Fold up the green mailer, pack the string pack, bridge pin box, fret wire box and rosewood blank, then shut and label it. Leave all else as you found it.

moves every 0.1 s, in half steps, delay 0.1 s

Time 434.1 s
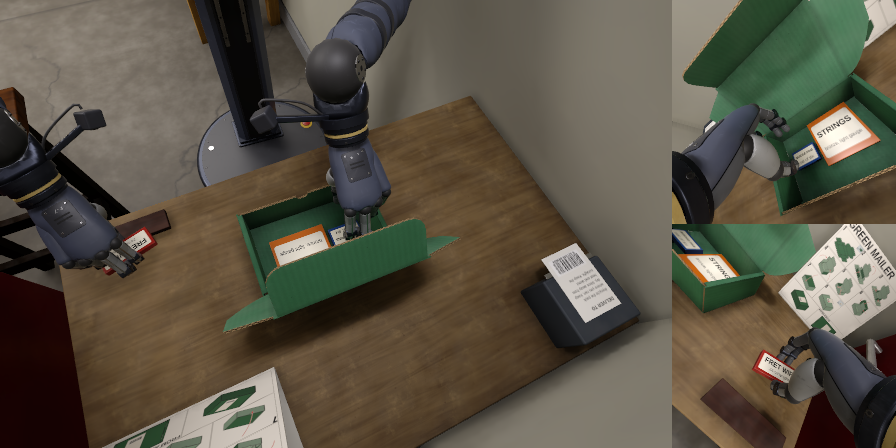C567 R419641298500600500564500423030t515522624i523567625m506567625r490542556l478541551e349590374 L507633312500600500462500593047t515484625i524422626m507422625r490460566l479461560e527599409

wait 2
L498500501
hold
R506496501500502500500 L506496501500498500500
R538478505500506500500 L536484507498492504500
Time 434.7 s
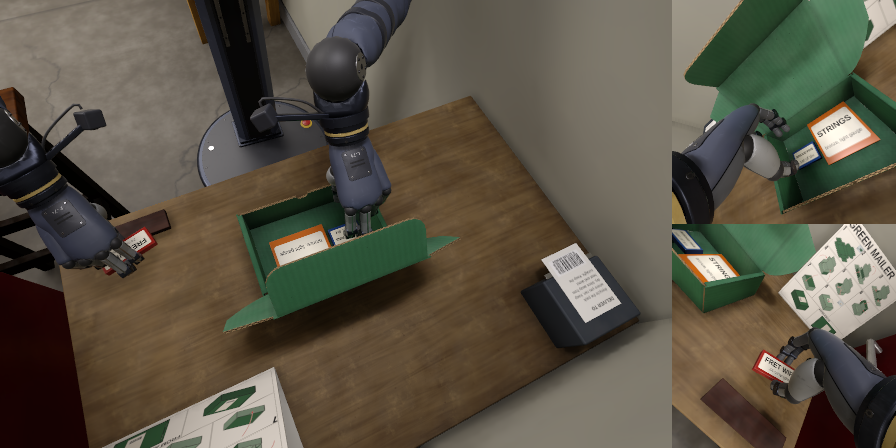C567 R419641298500600500564500423030t515522624i523567625m506567625r490542556l478541551e349590374 L507633312500600500462500593047t515484625i524422626m507422625r490460566l479461560e527599409

R573458510500510500500 L567472512496484508500
R592454514500512500500 L583466515497480509500e542492519
R595462515498512501500 L586466516498480511500
R597478513498512501500 L583464515497480509500
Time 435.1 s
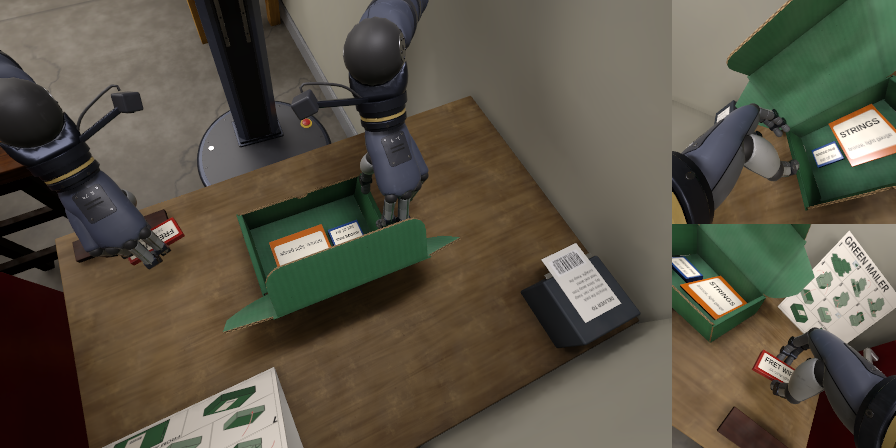C567 R435633300500600500558500418030t515522624i523567625m506567625r490542556l478541551e357593371 L521627315495600497452500588047t515484625i524422626m507422625r490460566l479461560e533598413

R600490511500512500500 L581466515497480509500
R612500510500514500500 L581466515497480509500
R624502511500514500500 L581466515497482509500
R628502513500514500500 L570472513496484508500
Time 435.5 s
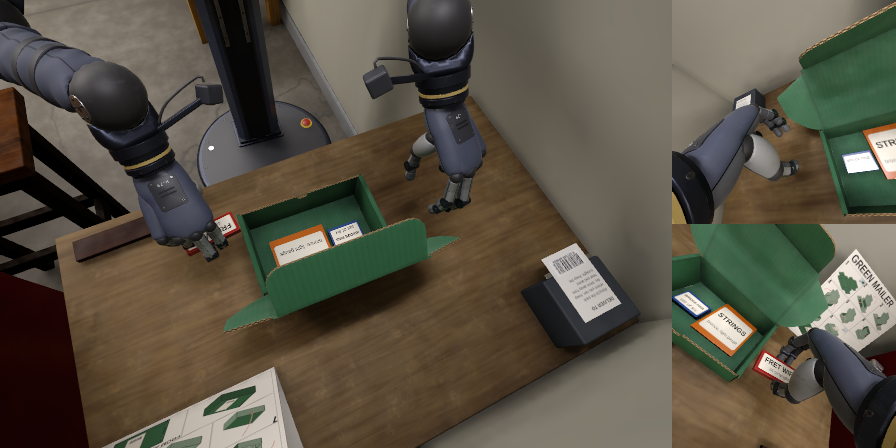C567 R458631302500600500549500413030t515522624i523567625m506567625r490542556l478541551e376599367 L538619318488599493439498579047t515484625i524422626m507422625r490460566l479461560e540596416

R624502511500514500500 L553478510497488507500
R609504510500512500500 L526488506499494503500
R591506508498510501500
R563508507498508501500e559488498
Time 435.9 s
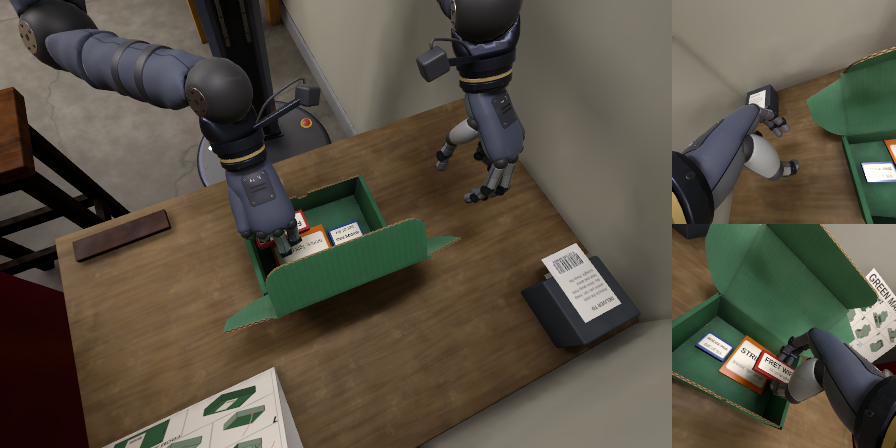C567 R484632305500600501541501409030t515522624i523567625m506567625r490542556l478541551e402600365 L548616319484598491434496575047t515484625i524422626m507422625r490460566l479461560e545595418

R539510504499504498500
R516526501499502498500
R503546501
R498562501
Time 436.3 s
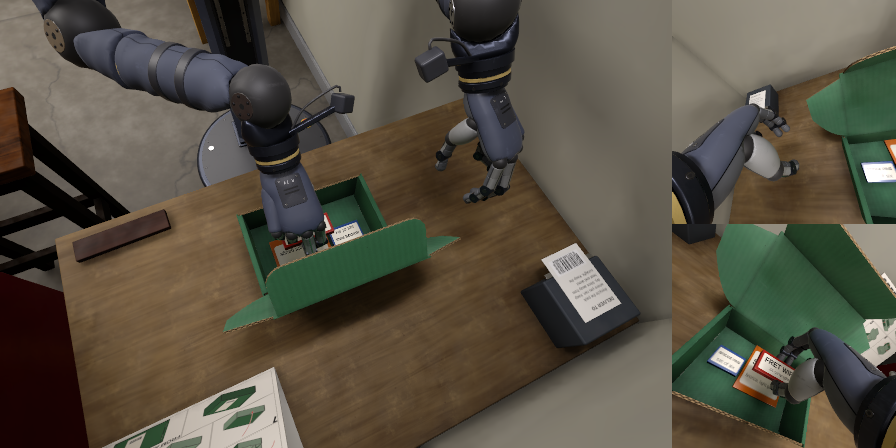C567 R491637305500600500538500407030t515522624i523567625m506567625r490542556l478541551e411598365 L547616319485598491434497575047t515484625i524422626m507422625r490460566l479461560e545595418

R500566500
R500556500
R498542501
R498532501
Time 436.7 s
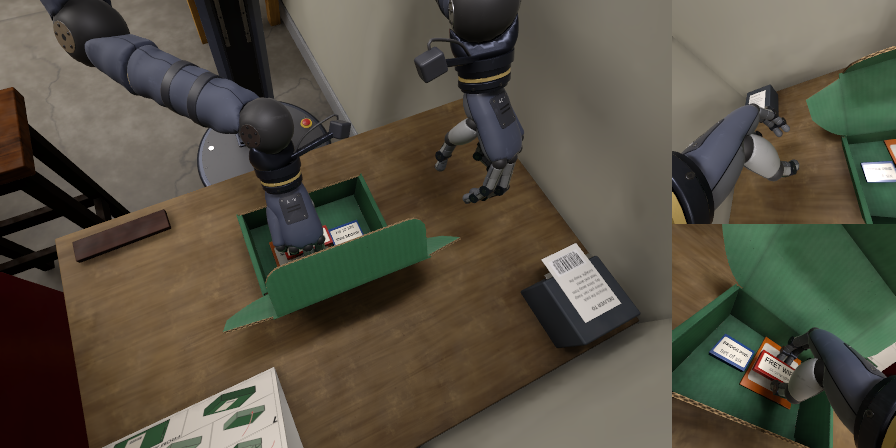C567 R491650305500600500538500407030t515522624i523567625m506567625r490542556l478541551e412600368 L547616319485598491434497575047t515484625i524422626m507422625r490460566l479461560e545595418

R500526500t500511498i500494498m500495498r500501500
R500518500t500504500i500498500m500498500
R500512500t500499500i500501500m500501500r500499500
Rt500498500i500503500m500502500r500499500
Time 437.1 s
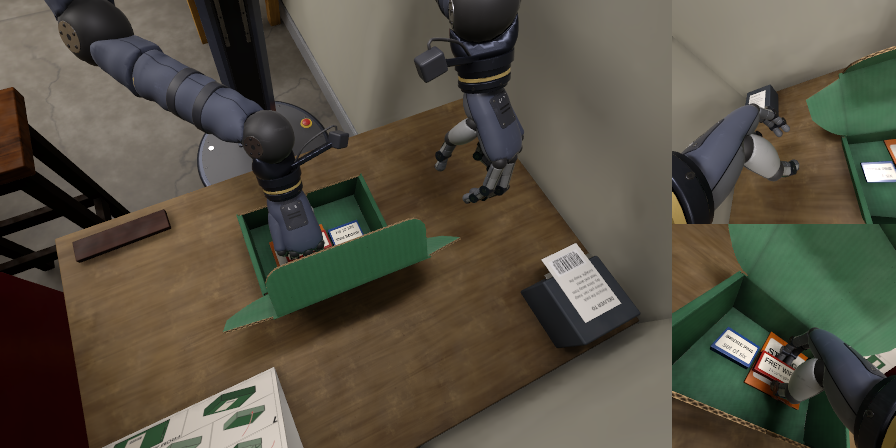C567 R491655305500600500538500407032t514521625i524567626m506568625r490543556l478541551e412601369 L547616319485598491434497575047t515484625i524422626m507422625r490460566l479461560e545595418

Rt500497500i500504500m500504500
Rt501496500i500505500m500505500
Rt501496500i500506500m500506500r500500503l500500503
Rt501496500i500506500r500499504l500499503
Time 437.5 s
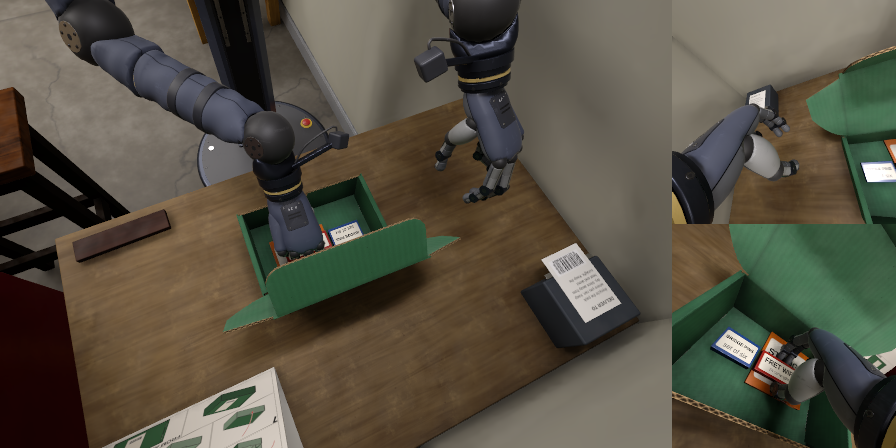C567 R491655305500600500538500407039t515518624i524571625m506572625r490542556l478541551e412601370 L547616319485598491434497575047t515484625i524422626m507422625r490460566l479461560e544595418

Ri500505500r500499507l501498506
R498498501t500499500l500499504
R500494500t500501500i500502500r500500504l500500503
R500480500t500503500i500499500r500500502l500500502
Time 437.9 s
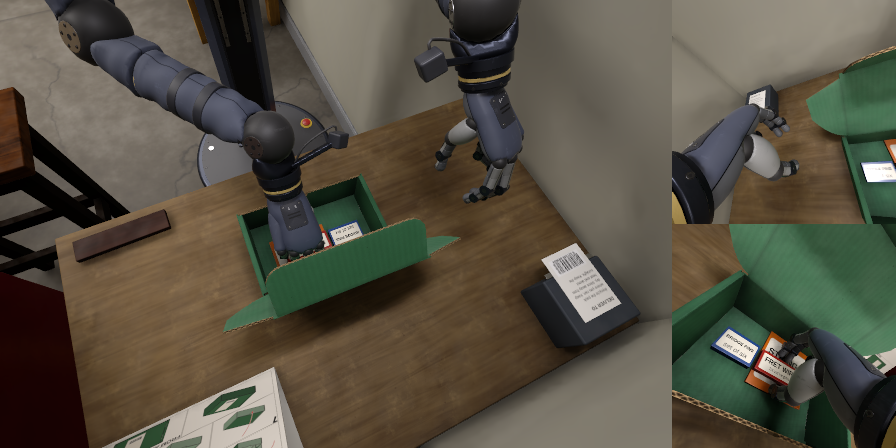C567 R491655305500600500538500407046t515515624i524577625m506575625r490541563l478540557e412601370 L547616319485598491434497575047t515484625i524422626m507422625r490460566l479461560e545595418

R500466500r500500502
R500454500
R500446500l501500501
R500438500r500500501e495488482
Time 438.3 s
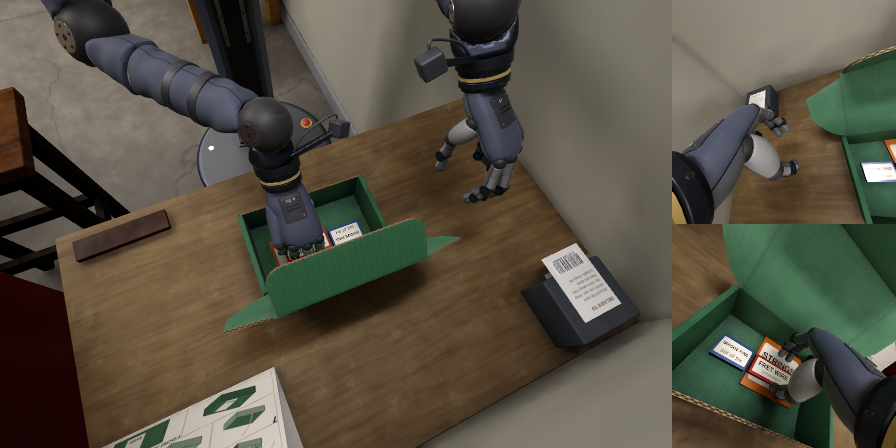C567 R491647305500600500538500407043t515518624i524576625m506575625r490541565l478540558e411601369 L547616319485598491434497575047t515484625i524422626m507422625r490460566l479461560e545595418

R500436500t500496500i500504500m500505500
R500448500t500488500i500512500m500512500
R494464499
R474478501
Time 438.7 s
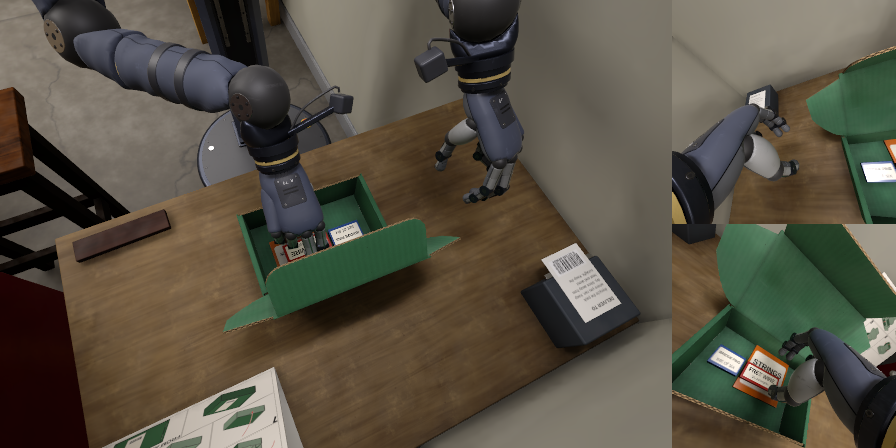C567 R491635305500600500538500407057t515511625i524583626m506583625r490541566l479540559e410599366 L547616319485598491434497575047t515484625i524422626m507422625r490460566l479461560e545595418

R447486505m500503500
R412492507500498500500
R385492506500496500500
R366496507
